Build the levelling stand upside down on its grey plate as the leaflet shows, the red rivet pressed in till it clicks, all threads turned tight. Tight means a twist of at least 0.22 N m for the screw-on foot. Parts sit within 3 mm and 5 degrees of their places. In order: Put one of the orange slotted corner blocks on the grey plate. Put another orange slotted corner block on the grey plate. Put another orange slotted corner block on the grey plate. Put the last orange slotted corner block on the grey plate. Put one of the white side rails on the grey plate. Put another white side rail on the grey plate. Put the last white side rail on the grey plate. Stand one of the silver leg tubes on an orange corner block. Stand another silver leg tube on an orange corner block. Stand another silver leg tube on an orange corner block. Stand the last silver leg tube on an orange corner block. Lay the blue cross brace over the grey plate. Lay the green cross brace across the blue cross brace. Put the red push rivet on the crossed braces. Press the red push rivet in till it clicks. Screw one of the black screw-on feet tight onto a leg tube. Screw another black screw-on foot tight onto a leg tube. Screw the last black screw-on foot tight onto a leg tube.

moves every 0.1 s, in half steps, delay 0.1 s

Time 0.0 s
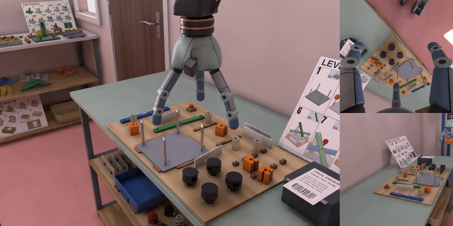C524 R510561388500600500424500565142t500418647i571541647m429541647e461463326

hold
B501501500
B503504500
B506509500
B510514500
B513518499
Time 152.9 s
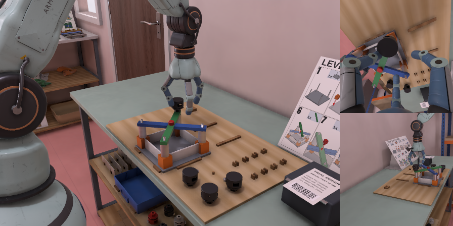C524 R507591470500600500594500466074t500456646i540523646m460523647e460475423

Rt500497501
hold
hold
R515500523
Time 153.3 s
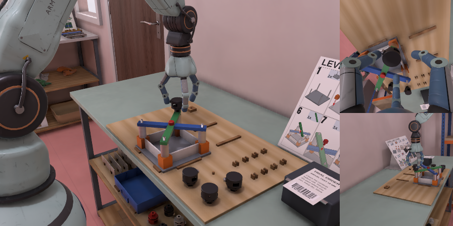C524 R506592473500600500594500466076t500453647i540523646m460523647e460475423

R532500544t500501499
R548502536
R557502513t500502499
R555500483t500503500
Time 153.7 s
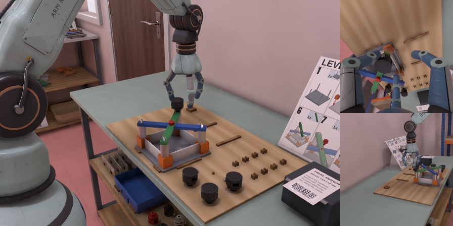C524 R514592479500600500594500466077t500452647i540523646m460523647e465481428

R546500460
R520502447t500504500
R495502442
R469500452
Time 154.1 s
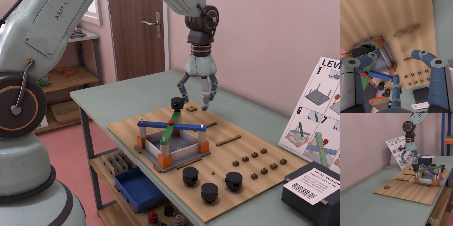C524 R521592471500600500594500465075t500455647i540523646m460523647e467479423

R452500467
R444500493t500499500
R445500514t500497500
R466500516
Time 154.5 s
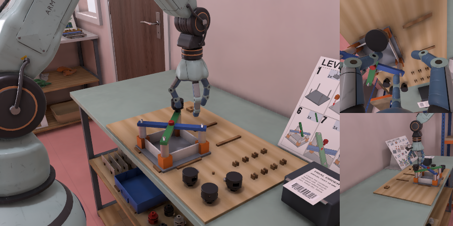C524 R511592466500600500594500466073t500458646i540523646m460523647e460474421

Rt500496500
R500500500t500496500
R500500500t500496501
R497500503500492500500t500503501i496498500m504498500
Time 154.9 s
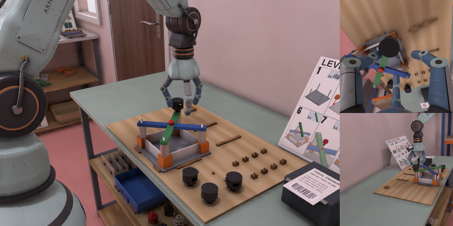C524 R508592467500600500594500466075t500455646i540523646m460523647e460474421

R494500513500456500500
R490500522500418500500t500505500i496498500m504498500
R486500527500400500500t500505500i496498500m504497500
R485500529500398500500t500506500i496498500m504497500
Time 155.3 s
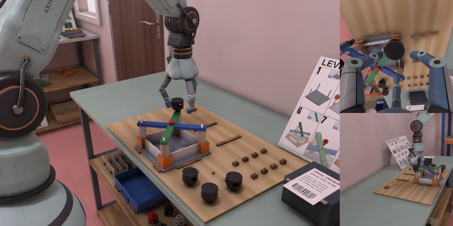C524 R507592470500600500600500498068t500458647i536521646m463521647e460474422

R485500529500398500500i496498500m504497500
R486500527500396500500t500506500i496498500m505498500
R491500514500398500500t500506500i496498500m505498500
R497500503502400501500t500506500i496497500m505498500
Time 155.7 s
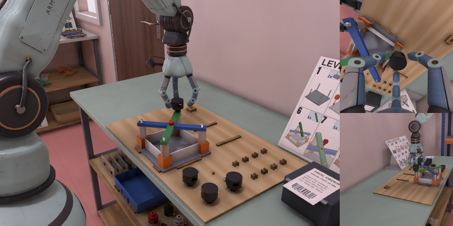C524 R503592476501600500566500575056t500465647i532519646m469518647e459475425

R500498500502398501500t500506500i496497500m505497500
R500498500500404500500t500506500i496498500m504497500
R500500500500438500500t500506500i496498500m504497500
R500500500500480500500t500506500i496498500m505497500
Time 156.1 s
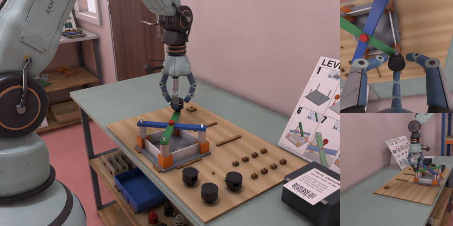C524 R503592476500600500500500600043t500473647i527516646m474515647e459475424

Rt500501500i496498501m505497500
Ri496498500m505497500
Ri496497500m500500499
Ri498498499m500500499
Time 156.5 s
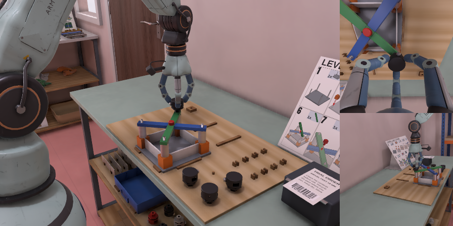C524 R503591476500600500496500600037t500473647i523514647m477513647e459475424

R500502500500506500500t500511496i490494496m511494495
R500500500500514500500t500517493i482490492m520489491
R500500500500534500500t500518493i481490491m522488490
R499500502500558500500m520487490
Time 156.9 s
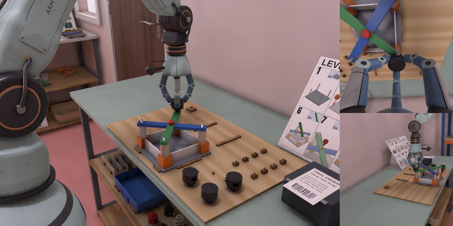C524 R503592476500600500510500599034t500475647i522512646m479513646e459475425

R499500502500580500500i481491491
R500500500500596500500t500517493i479490490m520486490
R500500500500600500500t500519491i477489488m522485488
R500498500500604500500t500516493i480491491m518486491
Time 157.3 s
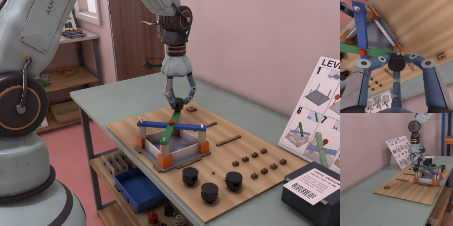C524 R503592476500600500570500571034t500476647i522512646m479513646e459475425

R500498500500602500500
R502500501500602500500
R502500501500602500500t500517493i478492490m519485490
R500498500500602500500t500516493i479493491m517485490
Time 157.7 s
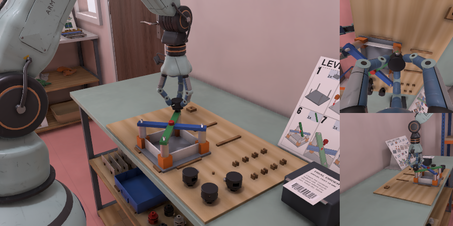C524 R503592476500600500599500512034t500476647i523511646m480514646e459475425

R500498500500594500500t500519492i476492489m519483489
R502500501500584500500t500521491i473491487m521481487
R502498501500570500500t500523489i471490484m523479484
R502498501500554500500i470492484
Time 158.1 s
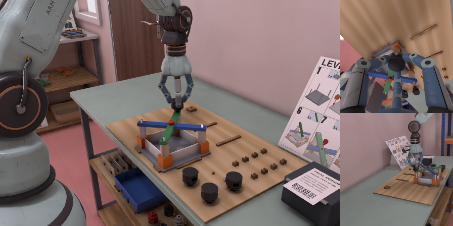C524 R503592476500600500585500448033t500476647i524510646m481515646e459476425

R502498501501532498500t500522489i469493484m521477484
R502498501501514498500
Ri468495484m520475484
hold
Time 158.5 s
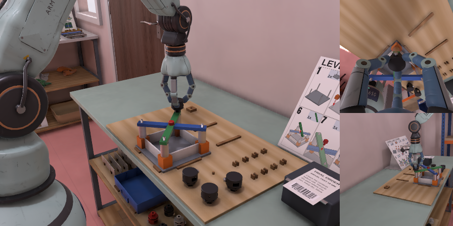C524 R503592476500600500574500432033t500476646i524509646m482516646e459475425

R502498501500506500500i468496484m519474484
R502498501500522500500
R502498501500538500500i467497484m519473484
R503498500500542500500
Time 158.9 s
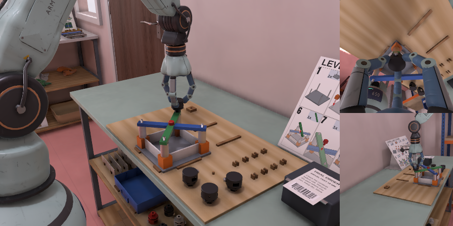C524 R503592476500600500563500423033t500476646i524509646m482516646e459476425

R503498500500534500500m518472484
R503498500501522498500t501522489i467498484
Rt501522489i467499484m518471483
Rt501522489i466500484m517470483
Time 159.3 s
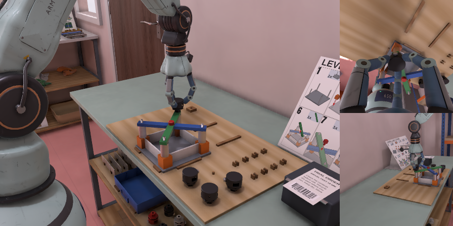C524 R503592476500600500551500414033t500476646i524509646m482516646e459475425

hold
Rt501517493i473497489m516477488
Rt500506498i491499497m506493497
R500496500t500499500i501500500m500501500
Rt500497500i503502500m497501500
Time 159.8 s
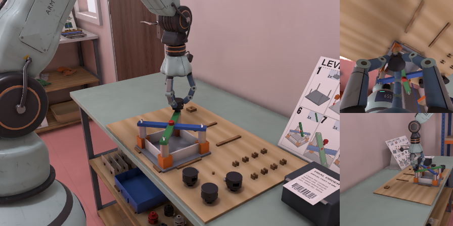C524 R503592476500600500551500414034t500475647i524508646m481516646e458475425

R501496498500502500500t500495500i504503500m496502500
R501484498500498500500t500487500i510509500m487503500
R501468496500490500500i507508500m488503500
R511454473500464500500t500493499i504507500m491501500
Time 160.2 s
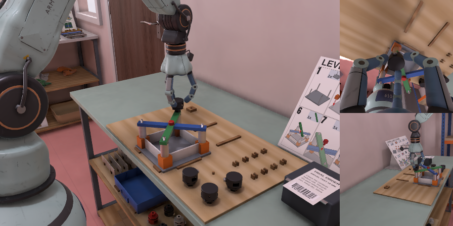C524 R503589476501600500552500414050t500466647i531514646m474519647e457474423

R524454448499440502500t500499500
R535482425499430502500m499499500
R541514412500426500500
R544532407500422500500
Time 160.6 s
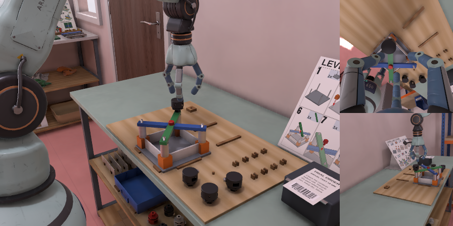C524 R509583463500600501583500445059t500463647i533519646m468519647e457470415

R543536409498422499500
R543538409498422499500
R540538409500424500500
R540538409498424499500
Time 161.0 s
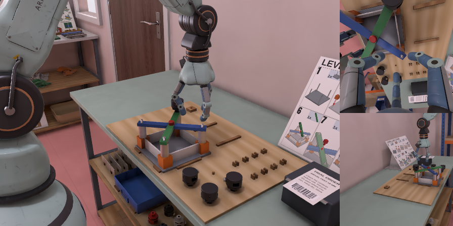C524 R519591443500600501600500501059t500463647i533519646m468519647e463471411

R542538410498424499500
R542538410498422499500
R542538410498424499500
R542538410498424499500
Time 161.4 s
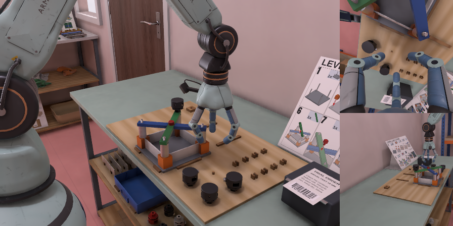C524 R528599424500600501584500555059t500463647i533519646m468519647e472475406

R539538413498426499500
R529536436500440497500
R517532460498458499500
R508518483498478499500
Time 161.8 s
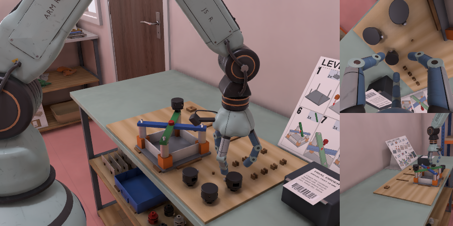C524 R535607407500600501548499588059t500463647i533519646m467519647e480480401

R503506497
hold
hold
R500510500500504500500t500506500i496498500m504497500
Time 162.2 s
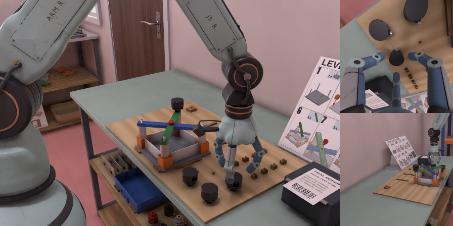C524 R536609406500600500542499591059t500463647i533519646m468519647e481480401

R500520500500508500500
R500522500t500506500m504497500
R499520502500504500500t500506500i496498500m504498500
R499518502t500506500i496498500m504498500
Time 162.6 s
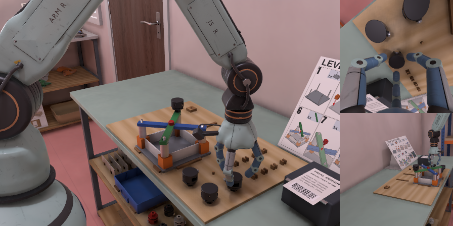C524 R536613406500600500545500589049t500469647i529517646m471516647e483482402

R500512500500500500500t500506500m504498500
Rt500506499i496498500m504498500
Rt500506499i496498500m504498500
R500500500t500501500i496498500m501500500
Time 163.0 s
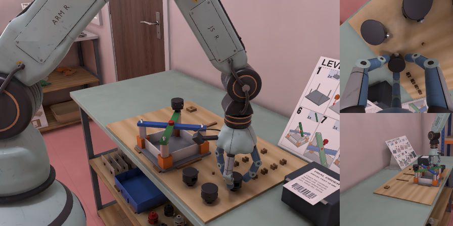C524 R536615406500600500546500589040t500475647i525515646m475515647e484483402

Ri496498500
Rt500503499i497498499m505497498
Rt500507497i494496497m509494496
Rt500508497
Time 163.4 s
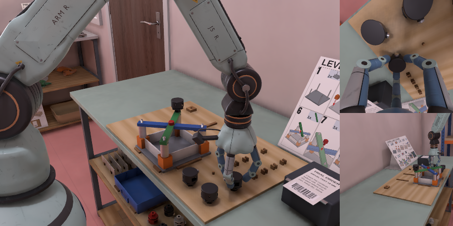C524 R536615406500600500546500589036t500476647i523513647m476514647e484483402

R500496500m508495497
R500482500t500506498i494497498
R499466502
R495442506500498500500
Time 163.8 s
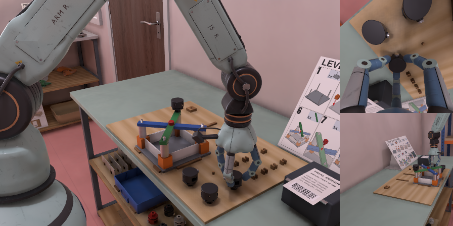C524 R536612406500600500546500589035t500477646i523513646m477514646e482481401

R487422513
R467422528500498500500i493496497
R452432543500496500500t500507497i492495497m509494497
R439454556500496503500t500508497i491495497m510493497
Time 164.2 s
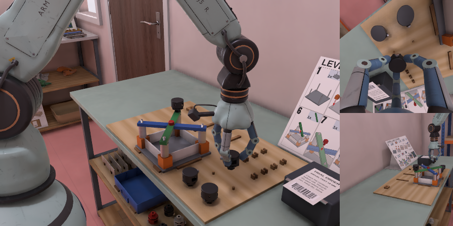C524 R531597410501600500544499590035t500477646i523513646m477514646e468472402

R430474564500496503500t500509496i490495496m510493496
R426484566t500509497
R423488566500496500500
R426490566m511493496
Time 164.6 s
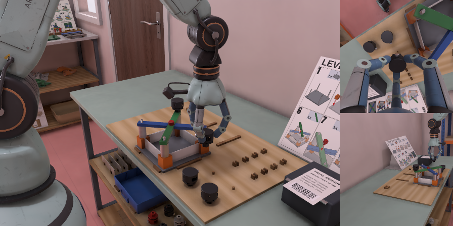C524 R515591424501600500542500591034t500478646i523513646m477513646e456466404

R425492568502496501500
R426492566500496503500
R426490566500496503500
R426490566502496501500
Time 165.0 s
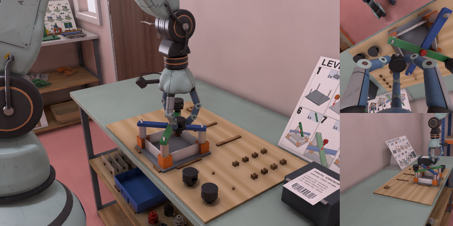C524 R500589437501600500540500592034t500478646i523513646m477513647e449464406

R426492566502496501500
R425492568502496501500
R429494566
R445504548500498503500
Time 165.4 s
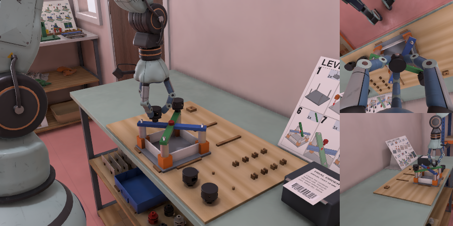C524 R482587453501600500537500593034t500478646i523513646m477513647e442462407

R466512529
R485510516502498501500t500507497i493495497m509494496
Rt500506498i494495498m508495497
R500500500502500501500i495496498m507495497
